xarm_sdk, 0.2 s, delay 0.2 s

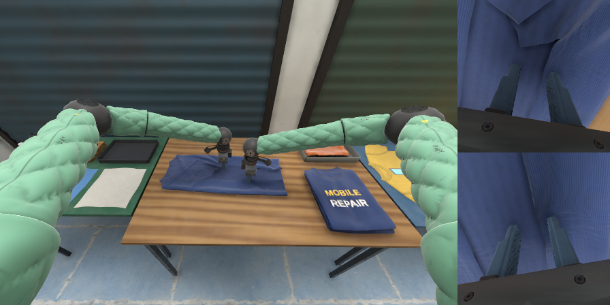R 713 -106 833, -1 0 -100, -100 2 1, 32. L 798 30 835, 0 0 -100, 100 0 0, 32. Base. Head 0 41. Camera 151 -1 1515, 74 0 -67, 0 -100 0
right.set_servo_cartesian([713.0, -105.7, 833.4, 179.6, 0.1, -90.9])
right.set_gripper_position(249)
left.set_servo_cartesian([798.3, 29.8, 834.8, 179.8, -0.2, 90.1])
left.set_gripper_position(247)
base.move(0.0, 0.0, 0.0)
head.move(0.1, 41.2)

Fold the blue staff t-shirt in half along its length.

right.set_servo_cartesian([719.5, -151.3, 864.6, 179.7, 0.1, -91.0])
left.set_servo_cartesian([799.9, 21.2, 865.5, 179.8, 0.2, 90.1])
left.set_gripper_position(270)
head.move(0.1, 41.1)
